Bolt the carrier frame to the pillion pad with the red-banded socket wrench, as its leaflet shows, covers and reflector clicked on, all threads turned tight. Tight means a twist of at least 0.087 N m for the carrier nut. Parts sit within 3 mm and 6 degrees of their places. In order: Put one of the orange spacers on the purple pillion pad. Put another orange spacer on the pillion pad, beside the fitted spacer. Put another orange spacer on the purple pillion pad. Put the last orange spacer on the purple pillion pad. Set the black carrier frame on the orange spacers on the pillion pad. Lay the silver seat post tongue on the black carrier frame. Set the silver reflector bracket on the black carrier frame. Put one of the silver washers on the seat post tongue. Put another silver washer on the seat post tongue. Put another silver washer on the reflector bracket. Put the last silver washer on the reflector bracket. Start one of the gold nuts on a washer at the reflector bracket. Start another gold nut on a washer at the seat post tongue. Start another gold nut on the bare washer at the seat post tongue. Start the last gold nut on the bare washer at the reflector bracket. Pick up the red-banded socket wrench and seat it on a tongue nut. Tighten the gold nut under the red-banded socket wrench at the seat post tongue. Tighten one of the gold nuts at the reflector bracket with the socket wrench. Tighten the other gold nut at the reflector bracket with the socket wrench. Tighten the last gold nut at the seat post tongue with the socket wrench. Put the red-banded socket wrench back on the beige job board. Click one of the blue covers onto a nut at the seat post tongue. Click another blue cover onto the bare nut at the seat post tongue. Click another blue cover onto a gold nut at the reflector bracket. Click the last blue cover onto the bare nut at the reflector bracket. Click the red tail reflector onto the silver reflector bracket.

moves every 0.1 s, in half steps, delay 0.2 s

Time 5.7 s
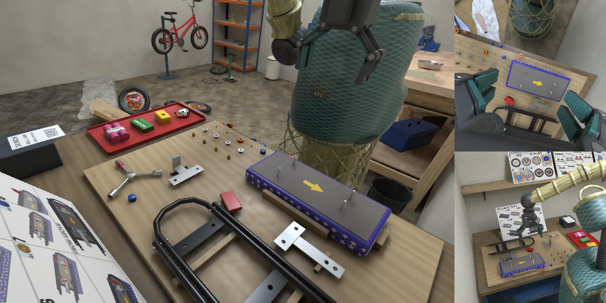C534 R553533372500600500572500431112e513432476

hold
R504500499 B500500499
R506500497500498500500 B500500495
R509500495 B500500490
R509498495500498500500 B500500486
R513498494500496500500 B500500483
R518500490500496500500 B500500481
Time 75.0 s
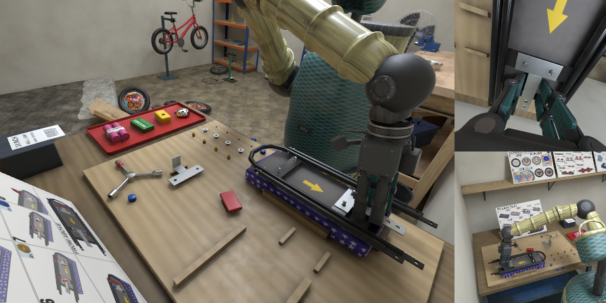C534 R574583331514598484571501570031e512495442

R474460511502512500500
R453464520504522501500
R436478527504528499500e480480542
R425492530504532499500e476484543
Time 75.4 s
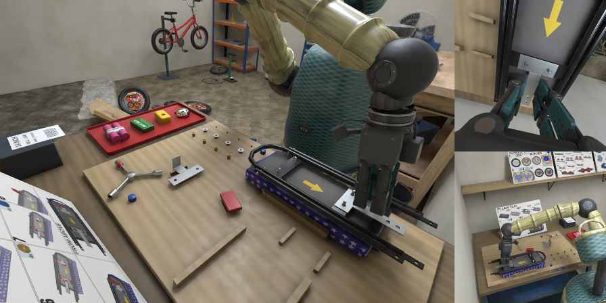C534 R571577332513598484574501568022e511492445

R421500529506534501500e482482542
R423500530506534501500e486480540
R425498532506534501500e486480540
R423498532506536501500e489482539
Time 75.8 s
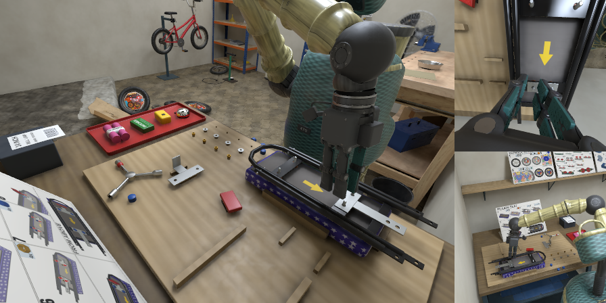C534 R557575337511598485586499551022e507488455

R423500532506536501500
R425500530506534501500
R425498530506534501500
R425500532506534501500
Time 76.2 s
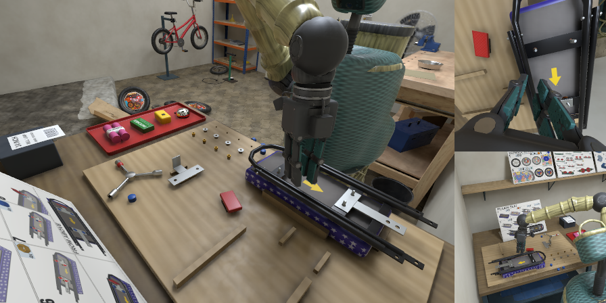C534 R538575345506599487597497523022e504484464

R423500532506534501500e488492531
R423500532506534501500
R423504530506534501500
R425504530506534501500
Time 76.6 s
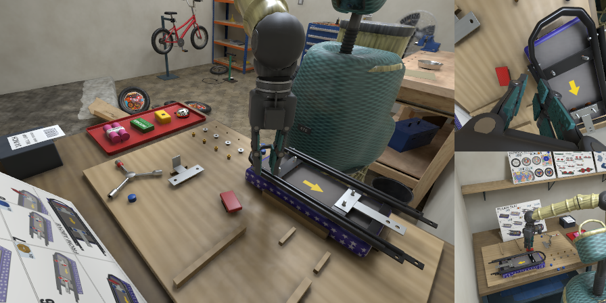C534 R521575352503599490600496496022e502481471

R427506530504534501500
R425506530504534501500e489500521
R423508532506534501500
R423508532506534501500
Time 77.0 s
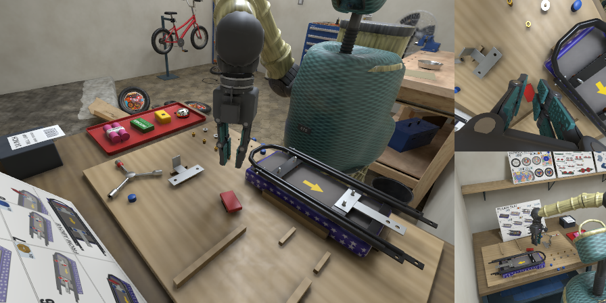C534 R504576359501600493595497470022e501480477

R429508528506534501500
R432508527506532501500
R436508525504528501500e491504509
R444506523504524501500e489504509
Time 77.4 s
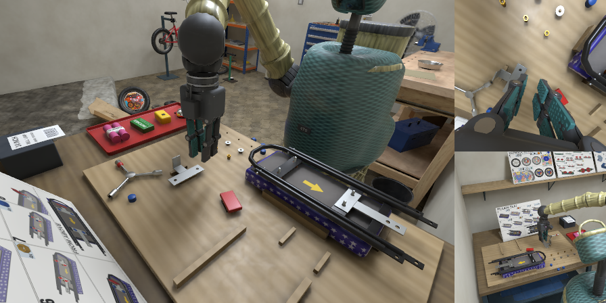C534 R488578366500600497584498446022e499480480

R455504520504518501500e491504505
R466504515502512500500
R474504511
R483502508
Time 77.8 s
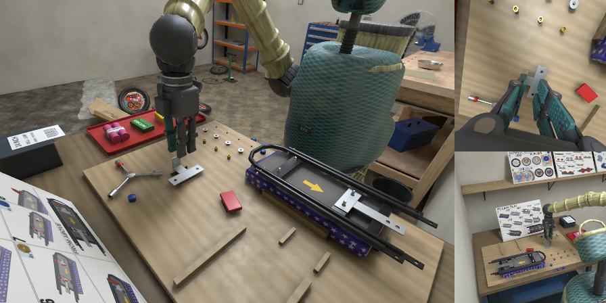C534 R475579371500600500572500431022e497481482

R494500503
hold
hold
hold
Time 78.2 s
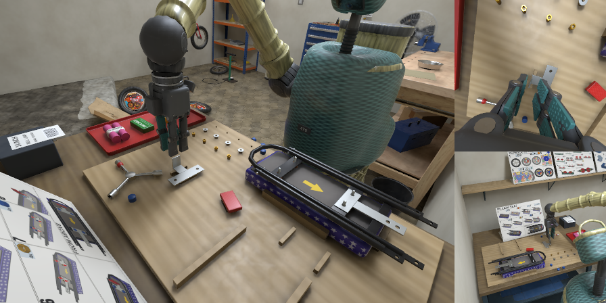C534 R471580373500600500571500429022e495481483

R502516500500502500500
R502534502
R502540502
R502536500
R500526500502500502500
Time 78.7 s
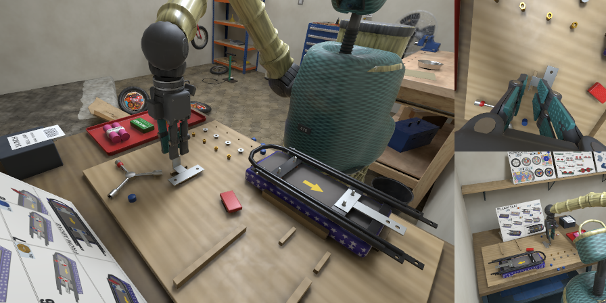C534 R471582373500600500570500429022e495482482

R500516500
R502508500500500500500
hold
hold
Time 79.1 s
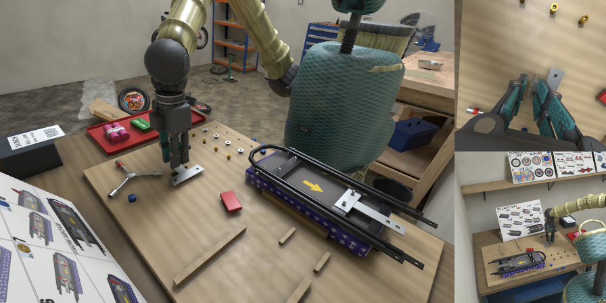C534 R471590373499600501570501429022e495483480

R500500500500500500478
hold
hold
hold
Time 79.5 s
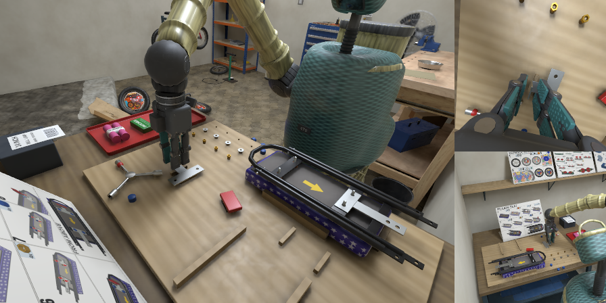C534 R471590373500600501570501429022e494483480

hold
hold
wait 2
R500480500e499498508
R502458500e502492512
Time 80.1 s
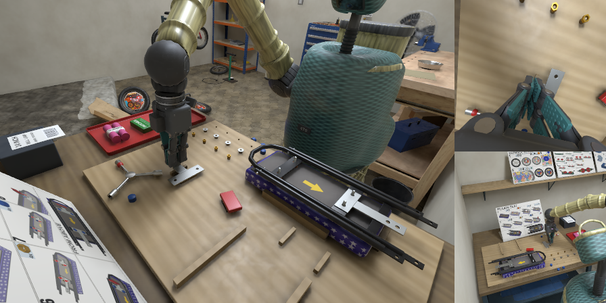C534 R471590373500600501570500429002e494483480

R502438500e510486516
R506428499e516482516
R529432498
R555444498
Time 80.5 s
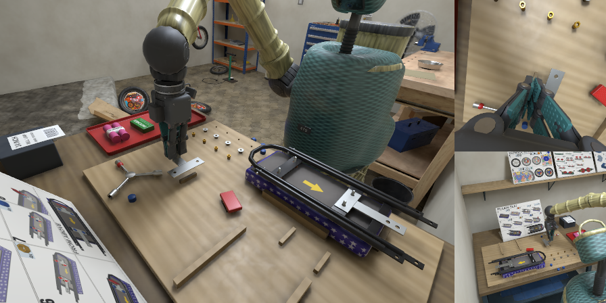C534 R471582373500600501570501429002e495481482

R579466499
R591488499
R595500499e536478501
R595500499e535480499
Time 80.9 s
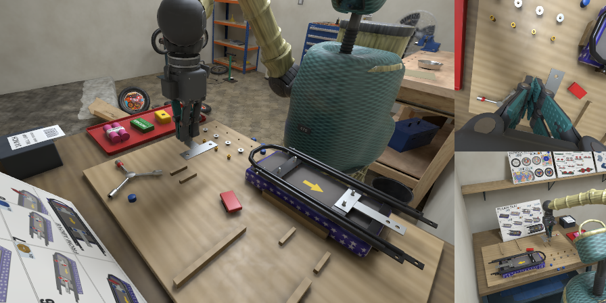C534 R482570373499600501570501429002e503475485

R595500499e539480497
R595498497e541480496
R591500499e539482495
R585498498e537484495
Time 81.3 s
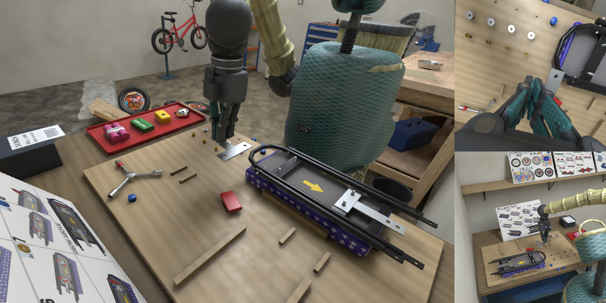C534 R503570373499600501570501429002e512470484

R577500499
R565502499
R553506499
R540510500
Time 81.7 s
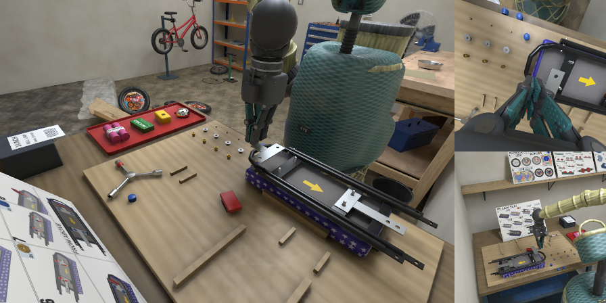C534 R522571373499600501570501429002e521466483

R526514500
R516514500
hold
hold
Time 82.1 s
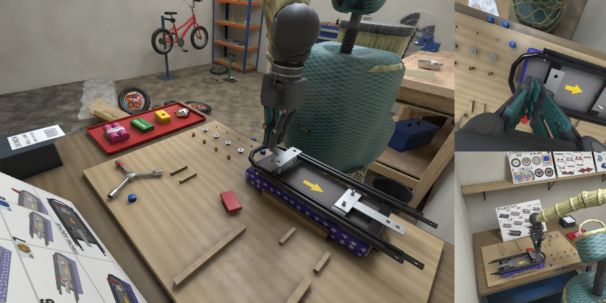C534 R531573372499600501570501429002e526465481

hold
R502508500
R504516503
R504516503
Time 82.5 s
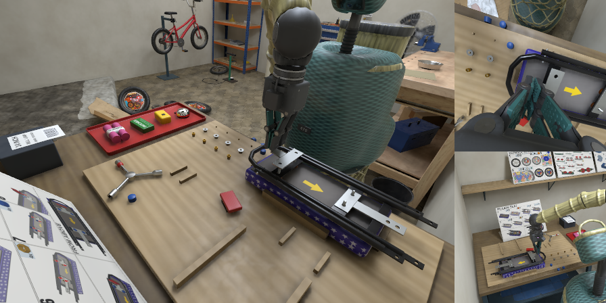C534 R532574373500600501570501429002e526465480

R502512500
R500506500
hold
hold
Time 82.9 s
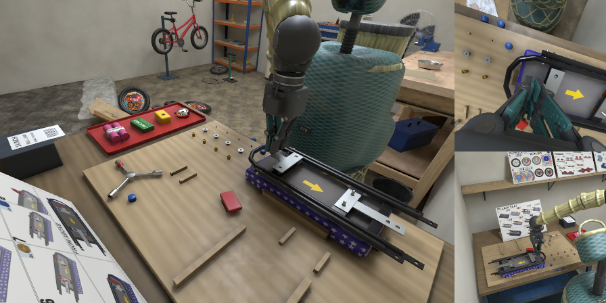C534 R533577373500600501570501429002e527465479

R500504500
R500508500
R500510500
R500508500500500500511
